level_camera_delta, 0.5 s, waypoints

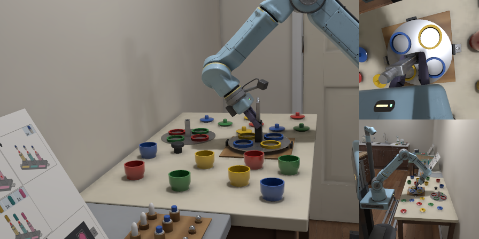R 208 348 1304, 57 81 -17, -30 0 -95, 24. Base. Camera 1287, -1 24 97, 100 6 0

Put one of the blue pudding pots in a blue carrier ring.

R497499501500500500515
